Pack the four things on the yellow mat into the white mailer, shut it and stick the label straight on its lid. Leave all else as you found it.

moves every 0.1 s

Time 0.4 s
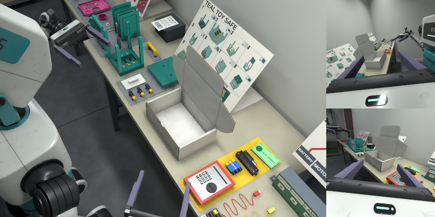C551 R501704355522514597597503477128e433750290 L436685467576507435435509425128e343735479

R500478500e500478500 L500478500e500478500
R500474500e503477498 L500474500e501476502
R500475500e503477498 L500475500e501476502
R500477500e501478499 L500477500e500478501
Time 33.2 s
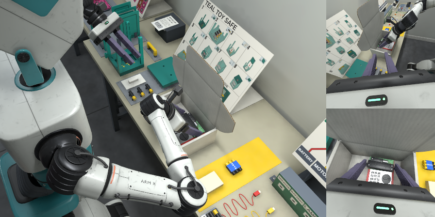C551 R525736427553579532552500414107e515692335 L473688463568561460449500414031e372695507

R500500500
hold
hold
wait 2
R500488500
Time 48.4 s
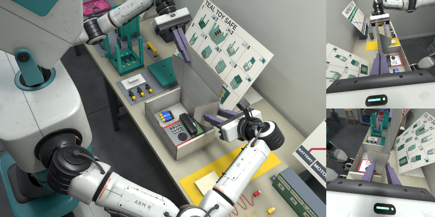C551 R539702413458557570586500552038e516680313 L521679452542557430414500448002e430681495

R495500512500500500490
R497500512
R497500512500500500485
R498500510
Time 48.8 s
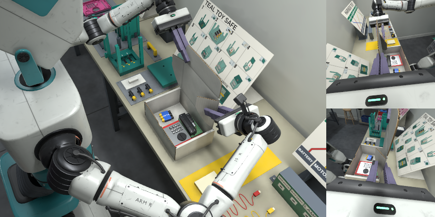C551 R538702418458558570586500551016e517680316 L521679452542557429414500449003e430681495

R497501509500499500492
R501501509500499500492
R504501510
R503501509
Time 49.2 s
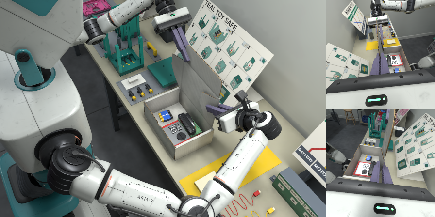C551 R538702420457558570585501552008e518680320 L521679453542558430414500448002e430681495

R501501507
L501501495500500500500
hold
hold
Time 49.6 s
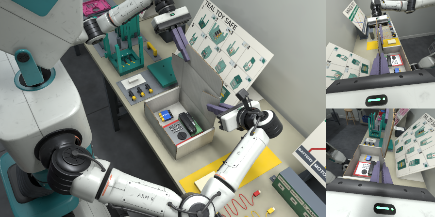C551 R539702421457558569585501553008e518680321 L521679453543558430415500448002e429681495

L502501495500500500516
hold
hold
hold
L499501500
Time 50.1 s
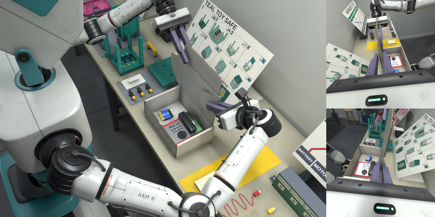C551 R538702422457557570585500553008e518680321 L521679452543558430415500448018e430682495

L494500508
L490499518499500500496
L486499529
L485501537500500500482
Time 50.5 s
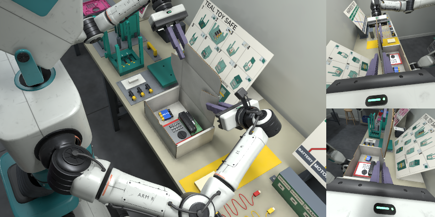C551 R538702422457557570585500553008e518680321 L517679459543557430415500448014e426682498

L491511538
L498524537
L498536526
L493542515
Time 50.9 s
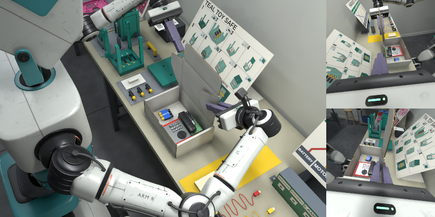C551 R538702422457557570585500552008e518680321 L514688474543557430415500448000e421683501

L484533500
L476519487e476525502
L476508476
L480504468500501501500
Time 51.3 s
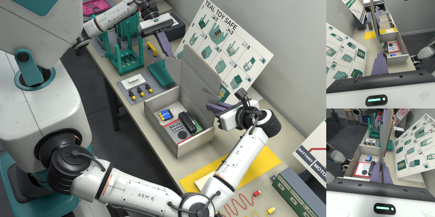C551 R538702422457558570585500553008e518680321 L506698470544557431415501447000e411693501

L490502462
L499501461
L505501468
L507500477
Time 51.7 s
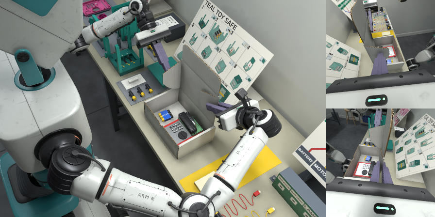C551 R539702422457557569585500553008e518680321 L504699455543558430415500448000e411697499

R499501500502502497500 L504501486
R496501498504502493500 L497502492
R493501496506501490500 L492505494
R492502496508501487500 L490506493
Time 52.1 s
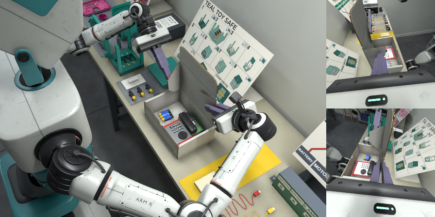C551 R537702421462557573585490552008e516681315 L503700450542557430415500448000e410699498

R490503495509501485500 L488509493
R489504495509501485500 L488510493
R490505495509501484500 L489512493
R490506495509501484500 L489513493
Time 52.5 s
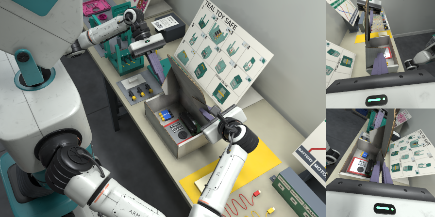C551 R533703418475554581580464549009e510683302 L498704447543557430415500448000e405702498

R490507495510501484500 L490514494
R490508495510500484500 L491514494
R490509495509500484500 L492515495
R491509496509501484500 L492514496
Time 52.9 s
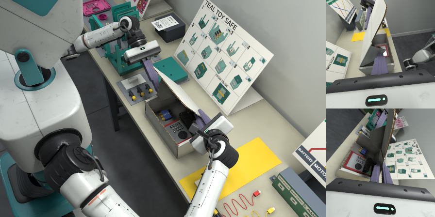C551 R528706415487546588568439542008e502683290 L494710445542557430415500448000e399706498

R492509497509501486500 L490509507e487506499
R493508497508500488500 L487501518500500500511
R495507498506500491500 L487484520
R496505499504500493500 L488467515501500501526
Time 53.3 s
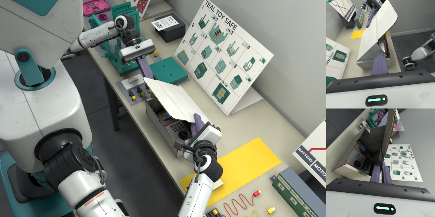C551 R526709414496537593555424533008e496682284 L489710450543557430415500448000e394706499

R498503499502500496500 L493455506502500501500
L497450497502500501519
R500501500 L500448488502499501500
L501451481501498501504
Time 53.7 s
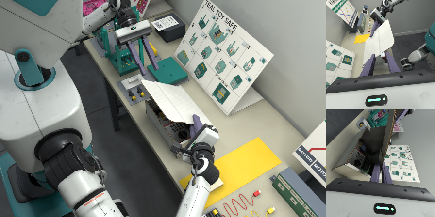C551 R525710414497536593552421532008e495682283 L487688449542560432415500447040e401695504

L505465469500495501500
L508481457500491500500e524495493
L510494450499489499500
L511501448498488498500
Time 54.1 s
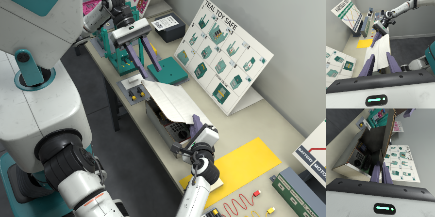C551 R525710414497536593552421532008e495682283 L490679432550561438422500438044e412691502

L512504448498488498500
L511504449498488499500
L510505450498489499500e533503472
L508508451498490498500
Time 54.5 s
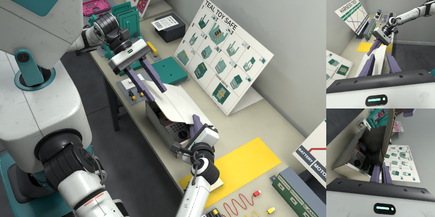C551 R525710414497536593552421532008e495682283 L495680410561559447434500425044e426692493

L503516458499493499500
L497525468
L494534481
L494540490
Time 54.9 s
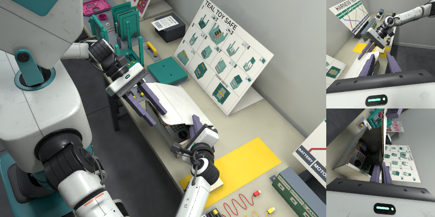C551 R525711414496536593552421532008e495682283 L495690395565557450439500421044e430698484

L501542498
L508542504
L517540512500500501500
L522535517
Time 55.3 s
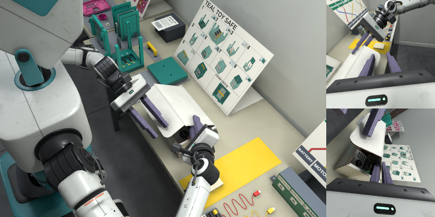C551 R526711414497536593552421532009e495682283 L498706396565556449439500421044e420706485

L519528519
L512524518
R498500500502499499500 L506518513
R497502499504499496500 L502514508
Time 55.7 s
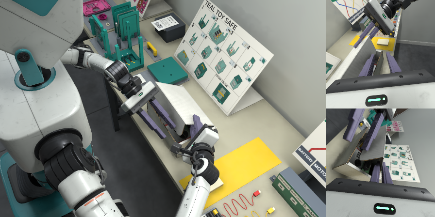C551 R525711414497535594551420531008e495683283 L504715402565556449438500421044e415708488

R496504498505500494500 L500510504
R495505497505500493500 L499507503
R495506498504499493500 L497504501
R496508498504499493500 L497502501
